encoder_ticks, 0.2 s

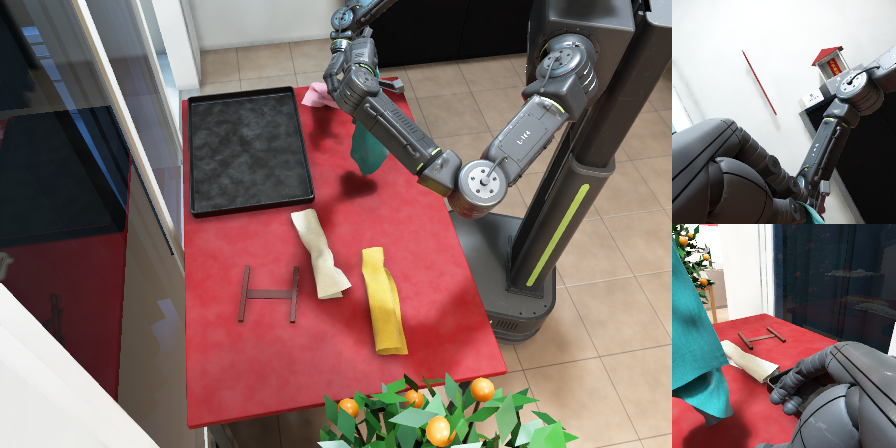R joints 87 13 -128 55 10 50 121, 554 34 171, -50 48 -72, 56 81 15, 30, tips 13 18 105, 20 61 105, 6 61 105, -8 34 56, -17 33 50. L joints 53 62 -41 102 141 -60 -47, 474 164 396, -7 -68 -73, -29 72 -63, 0, tips 11 -31 105, 19 -38 104, 7 -40 106, -9 -36 47, -18 -35 43. Torso joints 759. Base. Camera 330 1171 1161, 13 -58 -81, -97 -23 1
3035,2201,595,2668,2162,2611,3420,30,13,18,105,20,61,105,6,61,105,-8,34,56,-17,33,50,2654,2753,1577,3209,3648,1371,1518,0,11,-31,105,19,-38,104,7,-40,106,-9,-36,47,-18,-35,43,759,0,0,2048

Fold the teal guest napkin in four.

2999,2146,631,2566,2128,2682,3446,30,13,18,105,20,61,106,6,61,106,-8,33,56,-17,33,50,2663,2728,1577,3179,3656,1315,1483,0,14,-49,99,18,-33,102,5,-32,102,-9,-36,47,-18,-35,43,759,0,0,2048
